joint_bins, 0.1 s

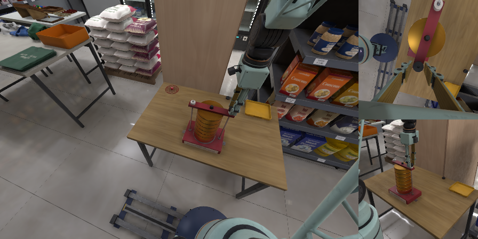R joints -13 20 125 0 35 -86, 581 133 359, 0 0 -100, 99 17 0, 45. Torso joints 166. Base. Camera 51 235 854, 58 21 -79, 34 -94 0

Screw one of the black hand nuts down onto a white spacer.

128 128 128 128 128 128 65 128 128 128 128
